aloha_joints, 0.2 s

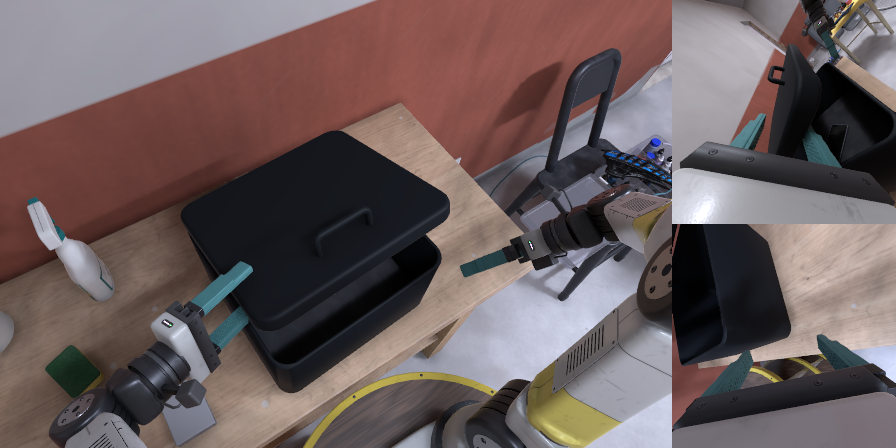R joints -5 1 -65 129 34 65 105, 342 -335 1040, 34 52 -78, 1 -83 -55, 110. L joints 27 0 -2 130 71 82 -25, 464 102 1213, 36 -91 -20, -37 6 -93, 62. Camera 168 159 1877, 42 -30 -86, -53 -84 4
[0.467, -0.006, -0.030, 2.275, 1.235, 1.428, -0.429, 0.57, -0.082, 0.020, -1.129, 2.257, 0.590, 1.141, 1.838, 1.00]

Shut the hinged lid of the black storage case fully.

[0.484, 0.032, -0.050, 2.331, 1.202, 1.433, -0.642, 0.56, -0.086, 0.014, -1.126, 2.259, 0.583, 1.134, 1.847, 1.00]
